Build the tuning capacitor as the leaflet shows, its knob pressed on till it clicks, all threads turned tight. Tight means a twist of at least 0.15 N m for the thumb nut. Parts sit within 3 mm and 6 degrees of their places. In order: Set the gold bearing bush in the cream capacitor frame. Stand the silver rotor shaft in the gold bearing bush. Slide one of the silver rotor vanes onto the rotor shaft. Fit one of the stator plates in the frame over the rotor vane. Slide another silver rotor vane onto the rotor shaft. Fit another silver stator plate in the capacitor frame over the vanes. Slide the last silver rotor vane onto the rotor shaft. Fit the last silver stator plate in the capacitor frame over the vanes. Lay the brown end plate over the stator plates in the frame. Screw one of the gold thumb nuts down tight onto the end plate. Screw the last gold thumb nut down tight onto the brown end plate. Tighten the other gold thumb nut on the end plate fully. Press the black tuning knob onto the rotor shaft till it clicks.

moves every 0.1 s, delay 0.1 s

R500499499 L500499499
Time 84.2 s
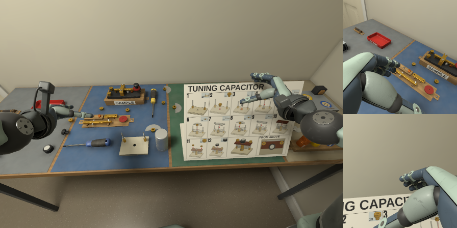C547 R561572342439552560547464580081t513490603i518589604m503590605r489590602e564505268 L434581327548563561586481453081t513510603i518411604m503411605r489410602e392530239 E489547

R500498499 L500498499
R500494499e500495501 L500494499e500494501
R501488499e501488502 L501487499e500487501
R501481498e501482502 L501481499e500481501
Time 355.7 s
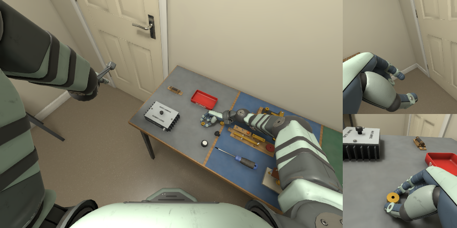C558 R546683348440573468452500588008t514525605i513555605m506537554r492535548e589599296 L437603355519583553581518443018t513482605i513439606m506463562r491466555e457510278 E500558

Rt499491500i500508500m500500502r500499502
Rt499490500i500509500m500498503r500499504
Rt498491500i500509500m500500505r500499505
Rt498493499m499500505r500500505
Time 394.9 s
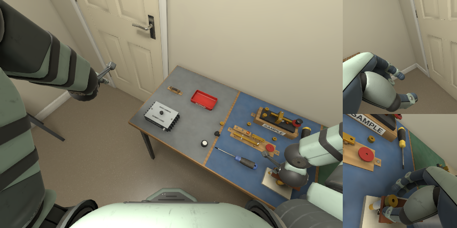C558 R614665284500600500589500546028t513519605i520559606m505560605r492534555e614551278 L437603355519583553581518443018t513482605i513439606m506463562r491466555e457510279 E500558

R498499499500481500500e517495470
R499499500500481500500e515501473
R499499500500478500500
R499499500500473500500
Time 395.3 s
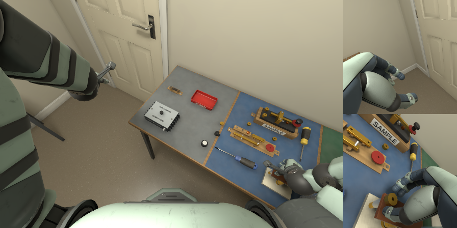C558 R614664284500600499574501568028t513519605i520559606m505560605r492534556e619550268 L437603355519583553581518443018t513482605i513439606m506463562r491466555e457510279 E500558

R499498500501469499500
R499498500501467499500e508505485
R499499500501459500500
R499499500501451500500
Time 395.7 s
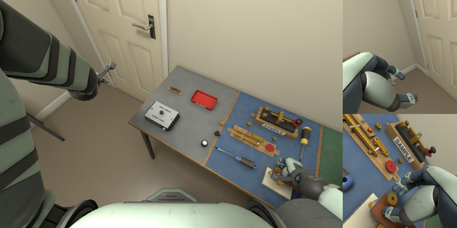C558 R614664284500600499537501593028t513519605i520559606m505560605r492534556e622552263 L437603355519583553581518443018t513482605i513439606m506463562r491466555e457510279 E500558

R499499499500447500500
R499499499500446500500
R498499499500446500500
R498499499500447500500e494504515
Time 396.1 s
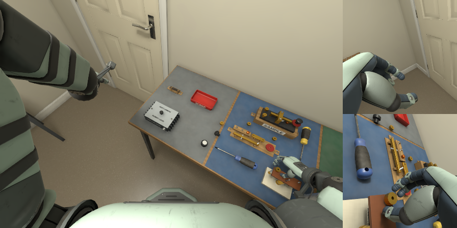C558 R615664284500600500464500593028t513519605i520559606m505560605r492534556e620553268 L437603355519583553581518443018t513482605i513439606m506463562r491466555e457510279 E500558

R499499499499447500500
R499499499499447500500
R498499499500446500500
R498499499500446500500
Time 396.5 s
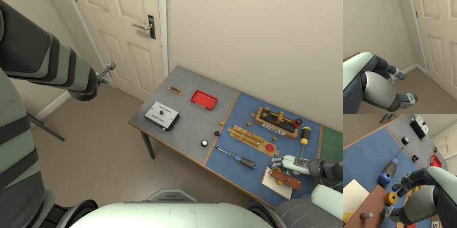C558 R615664284500600500409500542028t513519605i520559606m505560605r492534556e615556278 L437603355519583553581518443018t513482605i513439606m506463562r491466555e457510279 E500558

R499499499499447500500
R499499499499447499500
R499499499500447499500
R498499499500451500500
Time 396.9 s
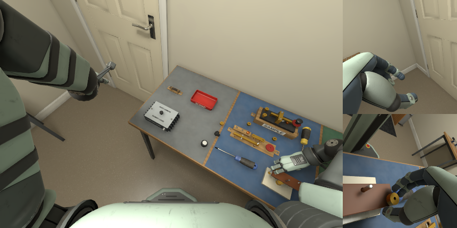C558 R615664284500600500406500467028t513519605i520559606m505560605r492534556e602561293 L437603355519583553581518443018t513482605i513439606m506463562r491466555e457510279 E500558

R498499499500468500500
R499499499500488500500
hold
hold
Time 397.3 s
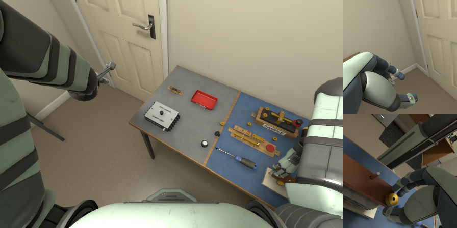C558 R615664283500600500425500434028t513519605i520559606m505560605r492534556e595564299 L437603354519583553581517443018t513482605i513439606m506463562r491466555e458510278 E500558

hold
hold
R497499500t500504500i500496500m500497500
R497500499t500505500i500494500m500495500
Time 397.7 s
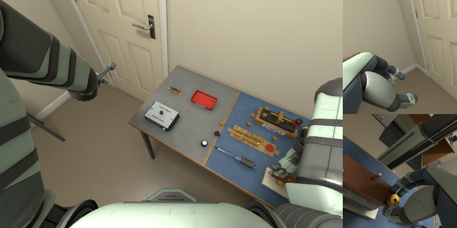C558 R615664284500600500425500434028t513519605i520559606m505559605r492534556e594564299 L437603355519583553581518443018t513482605i513439606m506463562r491466555e457510279 E500558

Rt500505500i500494500m500495500
R499501498t500504500i500494500m500495500
Rt500504500i500494500m500495500
Rt500504500i500494500m500495500
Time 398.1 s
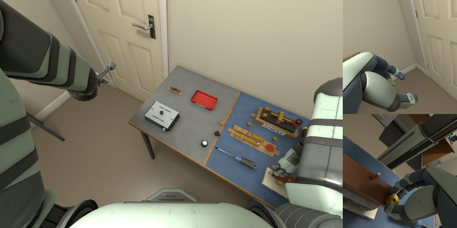C558 R614665283500600500425500434016t513524605i520552606m505554605r492534556e594564299 L437603355519583553581518443018t513482605i513439606m506463562r491466555e457510279 E500558

Rt500503499i499498499m500499499
Rt501509497i498496498m500497498r500500498
Rt501515495i498494497m500494497
R499499499500501500500t502515495i498492497m500493497r500500497
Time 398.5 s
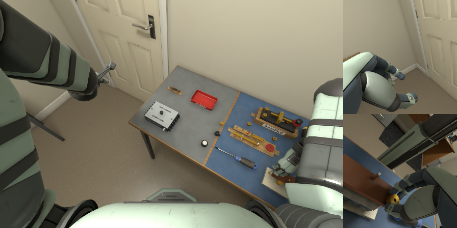C558 R614665283500600500425500434013t512526604i520550605m505553605r492534554e594564299 L437603355519583553581518443018t513482605i513439606m506463562r491466555e457510279 E500558

R498499499500506500500t502515495i499491497m500492497
R498499499500514500500r500500498
R498499499501531500500r500500498
R499499499501547500500i498493497r500500498
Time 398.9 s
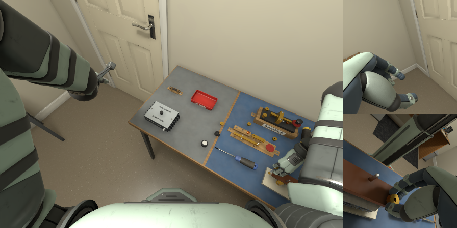C558 R614665283500600500412500453012t513526604i521549605m506552605r492534552e601562294 L437603355519583553581517443018t513482605i513439606m506463562r491466555e457510278 E500558

R499499499501556500500
R499499498500558500500r500500498
R498499499500558501500
R498499499500558501500
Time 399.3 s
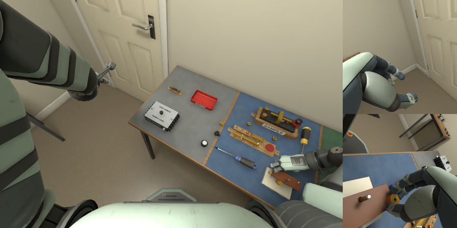C558 R614665284500600500405500532012t512527604i521550605m506552605r492534549e615557278 L437603355519583553581518443018t513482605i513439606m506463562r491466555e457510279 E500558

R498499499500557500500r500501498
R499499500500557500500
R499499500501557500500
R499499500501557500500
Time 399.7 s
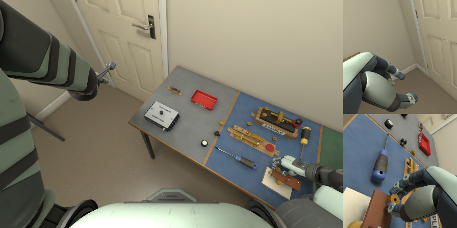C558 R614665284500600500459500591012t512527604i520550605m506552605r492535548e620554267 L437603355519583553581518443018t513482605i513439606m506463562r491466555e457510279 E500558

R499499499500557500500t503515495i498493498r499501499
R500499499500556500500
R500499499500550500500
R500499499500544500500
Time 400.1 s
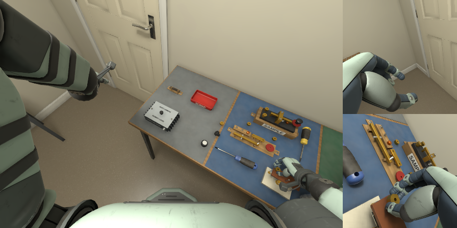C558 R614665284499600500535500594012t513527604i520550605m506552605r491536547e622553263 L437603355519583553581518443018t513482605i513439606m506463562r491466555e457510279 E500558

R500500499500539500500
R500499499500531499500
R500499499500523499500
R500499499500520500500e490495517
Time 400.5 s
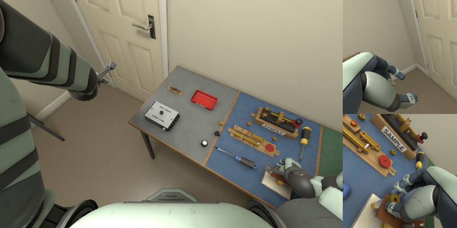C558 R614665284500600500573500568012t513527604i520550605m506552605r491536547e620551268 L437603355519583553581518443018t513482605i513439606m506463562r491466555e457510279 E500558

R500499499500519501500e486499524
R500499499500519500500e484505530
R500499499500520500500e481512533
R500499499500523500500
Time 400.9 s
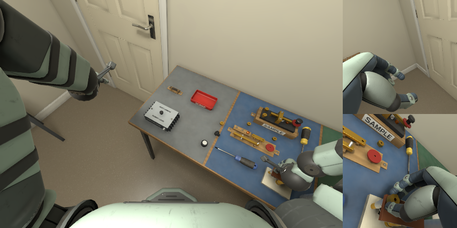C558 R614665284500600500589500546012t513527604i520550605m506552605r491536547e614553279 L437603355519583553581518443018t513482605i513439606m506463562r491466555e457510279 E500558

R500499499500527500500
R500499499500529500500
R500499499500532499500
R500499498500541500500
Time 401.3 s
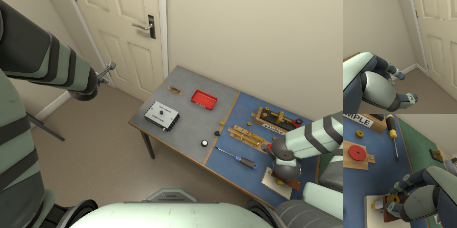C558 R614665284500600501600500508012t513527604i520550605m506552605r491536547e606556289 L437603355519583553581518443018t513482605i513439606m506463562r491466555e457510279 E500558

R500499498500552500500
R500499498500558501500
R500499498500555501500
R499499498500535500500
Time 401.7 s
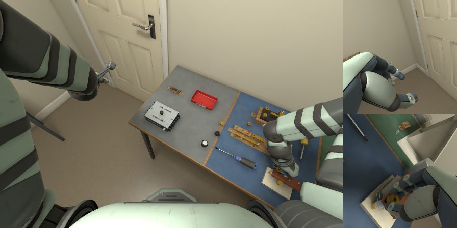C558 R614665284500600501578500437012t513527604i520550605m506552605r491536547e606556289 L437603355519583553581518443018t513482605i513439606m506463562r491466555e458510278 E500558

R499499498499513500500t501514495m499492496
hold
R499499498500500500500
hold
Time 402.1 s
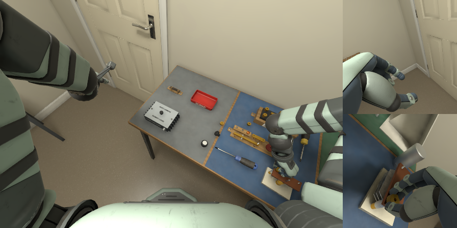C558 R614665284500600500570500429012t513527604i520550605m505552605r491536547e606556289 L437603355519583553581518443018t513482605i513439606m506463562r491466555e457510278 E500558

Rt500511497i499494498m500494498
R499498499t500504499i500498499m500498499
R499497499500499500500t500499500i500501500m500501500
R499497499500497500500
R499497499500492500500t500499500i500501500m500501500
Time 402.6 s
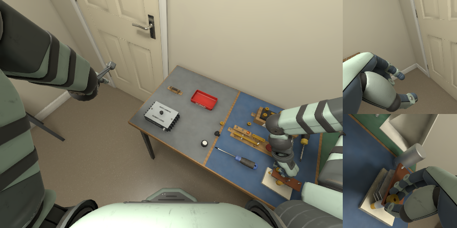C558 R614665284500600500571500430015t513525604i520551606m505553605r491536547e606556289 L437603355519583553581518443018t513482605i513439606m506463562r491466555e457510278 E500558

R499498499500475500500i500501500m500501500
R499499500500457500500t500497500i500503500m500503500e496499504
R498499499500448499500t500494500i500507500m500506500r500499502
R498499499500448499500r501498505
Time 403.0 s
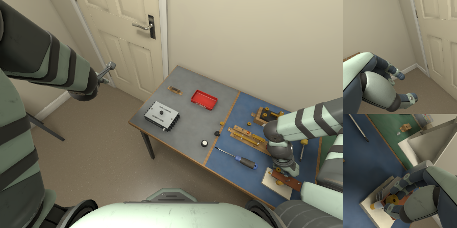C558 R614665284500600500597500474021t513522604i520555606m505556605r491536547e604556290 L437603355519583553581518443018t513482605i513439606m506463562r491466555e457510279 E500558

R499499499501454500500t500497500r501498505
R499499500501460500500m501501500r500499505e513495486
R499500499500465500500r500500504e511488486
R499499499500471500500r500500503e507484487
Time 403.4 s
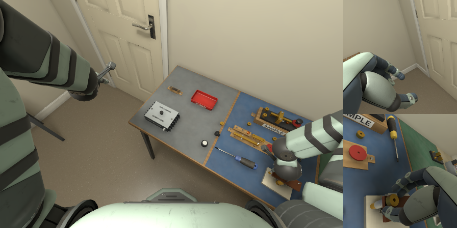C558 R614665284500600500594501533028t513519604i520559606m505559605r492534553e608554286 L437603355519583553581518443018t513482605i513439606m506463562r491466555e457510279 E500558

R499498500500477500500r500500502
R498499499500481500500
R498500499500481500500
R499499499500481500500e516501477
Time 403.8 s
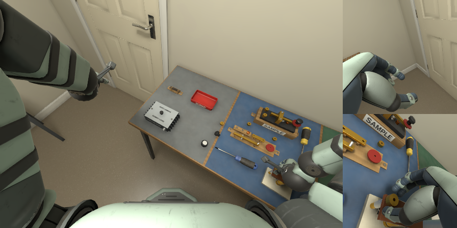C558 R614665284500600499581501559028t513519604i520559606m506559605r492534555e613549279 L437603355519583553581518443018t513482605i513439606m506463562r491466555e457510279 E500558

R500499500501480500500
R499499500501476500500
R499498500501472500500
R499498501501469500500
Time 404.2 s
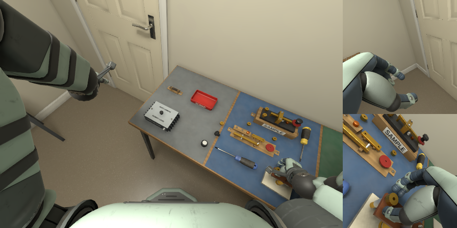C558 R614665284500600499557501582028t513519604i520559606m506559605r492534555e618553271 L437603355519583553581518443018t513482605i513439606m506463562r491466555e457510279 E500558

R498499501501463500500
R498499500500455499500
R499499499500448499500
R499499498500446500500e497502507
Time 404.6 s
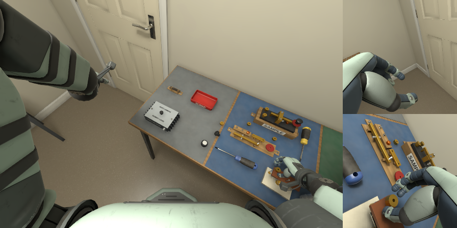C558 R614664284501600500500500600028t513519604i520559606m506559605r492534555e619554271 L437603355519583553581518443018t513482605i513439606m506463562r491466555e457510279 E500558

R498499498500446500500
R498499498500447500500
R498499499500447500500
R499499499499447500500
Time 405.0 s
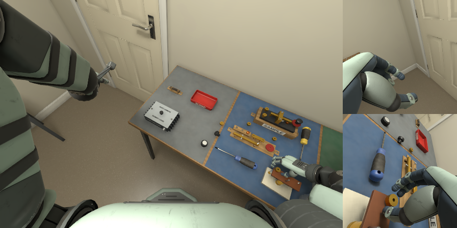C558 R614665284501600501430500571028t513519604i520559606m506559605r492534555e617557276 L437603355519583553581518443018t513482605i513439606m506463562r491466555e457510279 E500558

R499499499499447500500
R499499499499447500500
R499499498500447500500
R498499499500447500500
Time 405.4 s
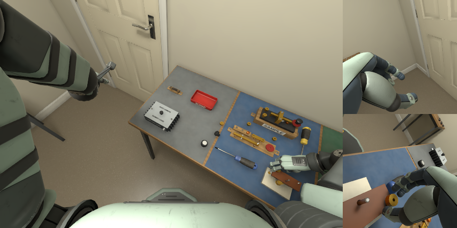C558 R614664284500600500400500503028t513519604i520559606m506559605r492534555e609561287 L437603355519583553581518443018t513482605i513439606m506463562r491466555e457510279 E500558

R499499499500447500500
R499499499499447499500
R499499499500460499500
R498499499500480500500
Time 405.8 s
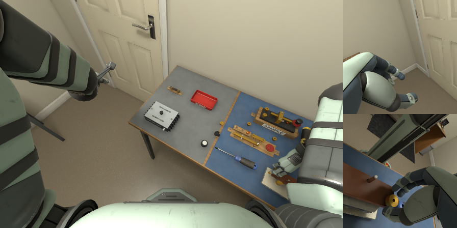C558 R614664283500600500422500437028t513519604i520559606m506559605r492534555e593567300 L437603355519583553581518443018t513482605i513439606m506463562r491466555e457510278 E500558

hold
hold
hold
hold
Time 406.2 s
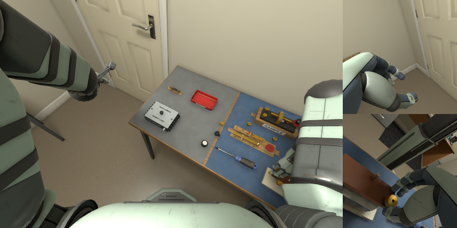C558 R614665283500600500425500434028t513519604i520559606m506559605r492534555e592568301 L437603355519583553581518443018t513482605i513439606m506463562r491466555e457510279 E500558

R499500501t500502500i500497500m500498500
R500501500t500505500i500494500m500495500
R500501499
Rt499504500i499494500m500495500
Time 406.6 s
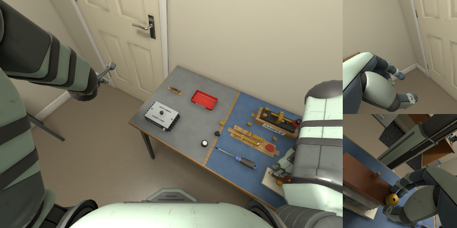C558 R615665283500600500425500434020t513523604i520554606m506556605r492534555e593568300 L437603355519583553581517443018t513482605i513439606m506463562r491466555e457510278 E500558

R500500499t499504500i499494500m500495500
Ri500494500m500495500
Rt500504500i500499499m499500500
Rt501503499i499496499m500498499
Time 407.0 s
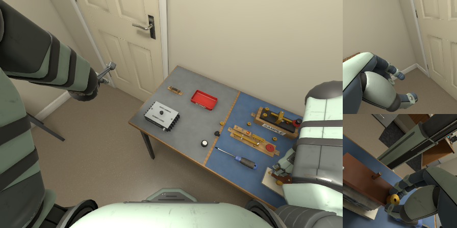C558 R615665284500600500425500434014t512525605i520551606m505554606r492534555e593568301 L437603355519583553581518443018t513482605i513439606m506463562r491466555e458510279 E500558

Rt501509497i499494497m500495497r500500498
R499499499500501500500t501512496i498491497m500492497
R499499499500506500500t501510497r500500497
R499499499500514500500t501509497i499494498m500494498
R499499499501531500500r500500498
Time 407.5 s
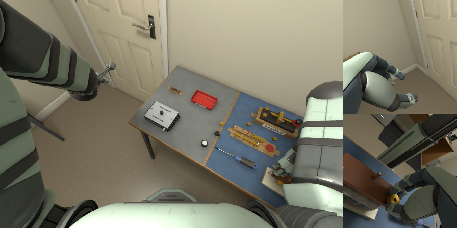C558 R615665283500600500421500439012t512526604i520550605m505552605r492534553e596567299 L437603355519583553581518443018t513482605i513439606m506463562r491466555e457510279 E500558

R499499498501548500500r500500498
R499499498500556500500
R499499498500558500500t502510497i498494498r500500498
R498499499500558500500t503512497i498493498m499493497r500501498
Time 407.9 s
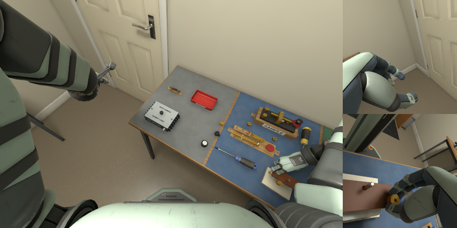C558 R614665284500600500400500500012t512526604i521549605m506553605r492534550e611561285 L437603355519583553581518443018t513482605i513439606m506463562r491466555e457510279 E500558

R498499499501558500500t503513496m499492497r500501498
R499499499501558500500t503514496i498492498r500501498
R499499499500558500500i498492497
R499499499500557500500r500501499
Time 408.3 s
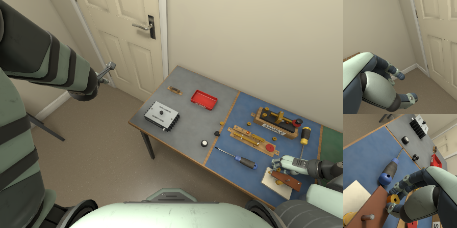C558 R614665284500600500433500575012t512527604i520549606m505552605r492535548e618556274 L437603355519583553581518443018t513482605i513439606m506463562r491466555e457510279 E500558

R499499499500557500500
R500499499501557500500
R500499499501556500500
R500499499500550500500
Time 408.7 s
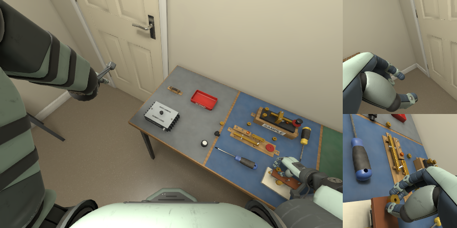C558 R614665284500600500499500600012t512527604i520549605m505552605r492536547e620555269 L437603355519583553581518443018t513482605i513439606m506463562r491466555e457510279 E500558

R500499499500543500500
R500500499500538499500
R500500499500530499500
R499499499500523500500t501512496i499492497m500493497r500501499
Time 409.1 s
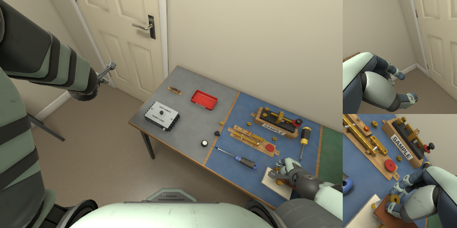C558 R614666284500600500564500577012t513527604i520550605m505552605r492536547e618552272 L437603355519583553581518443018t513482605i513439606m506463562r491466555e457510279 E500558

R499500499500520500500t501509497i499494498m500495498
R500500498500519500500t501510497e489498516
R500499498500519500500t503512496i498494498m500493497e486503522
R500499498500520500500t503514496i498492498m500492497
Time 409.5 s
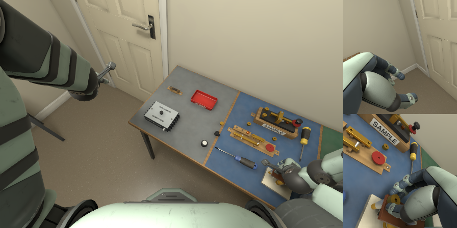C558 R614665284500600500583500556012t512526604i520549605m505552605r491537546e613551279 L437603355519583553581518443018t513482605i513439606m506463562r491466555e457510279 E500558

R500499499500524500500e483512527
R500499499500528500500i498492497
R500499499500530500500
R500499499500532500500
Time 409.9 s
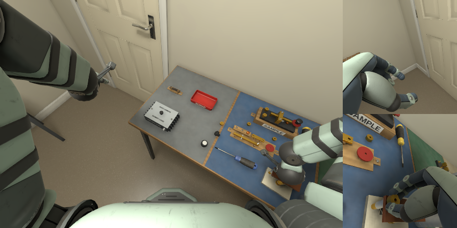C558 R614665284500600501597500525012t512527604i520549606m505552605r492537546e606556289 L437603355519583553581518443018t513482605i513439606m506463562r491466555e457510279 E500558

R500500499500542500500
R500500498500552500500
R499499498500557500500
R499499498500555501500
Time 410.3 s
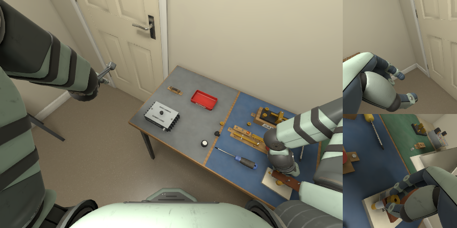C558 R615665284500600501593500464012t512527604i519549605m505552605r492537546e603556291 L437603355519583553581518443018t513482605i513439606m506463562r491466555e458510279 E500558

R499499499500536501500
R499499499
hold
hold
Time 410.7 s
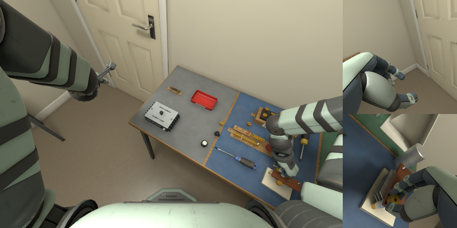C558 R614665284500600500570500428012t512527604i519550605m505552605r492537546e605556290 L437603355519583553581518443018t513482605i513439606m506463562r491466555e457510279 E500558

R498498499t502510497i499494498m500494498
R499498499500499500500t501505499i500497499m500497499
R499497499500497500500t499500500i499500500m500500499
R499497499500492500500t500499500i500501500m500501500
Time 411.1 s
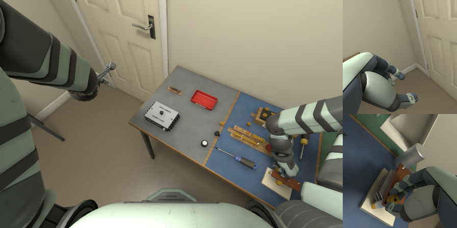C558 R614665284500600500571500429013t512526604i520550606m505552606r492537546e605555290 L437603355519583553581518443018t513482605i513439606m506463562r491466555e457510279 E500558

R499497499500475499500e496499503
R499498499500457499500t500499500i500501500m500501500
R499499499500448500500t500498500i500502500m500502500
R498499499500448500500t500494500i500506500m500505500r500499501
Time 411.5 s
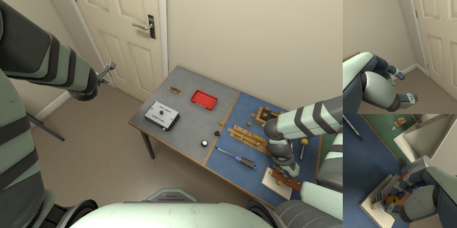C558 R615664284500600500594500465016t512524605i520552606m505554606r492537546e603554291 L437603355519583553581518443018t513482605i513439606m506463562r491466555e457510278 E500558

R499499498500456499500t500493500i500507500m500505500r500498505
R499499499500463499500t500496500r500497505
R500499499500466500500t500499500r500498506e520492478
R499499499500471500500r500500505
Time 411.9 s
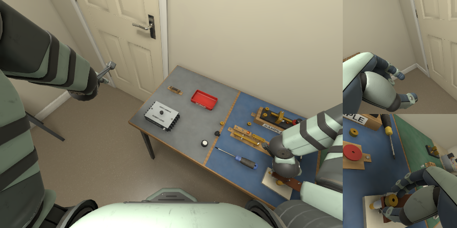C558 R614664284500600500598500520028t512518605i520558606m505559606r492534550e605555289 L437603355519583553581518443018t513482605i513439606m506463562r491466555e457510278 E500558

R499499499500477500500
R499500499500480500500r500500502
R499500499500481500500e518493470
R499499499500481500500e518499469
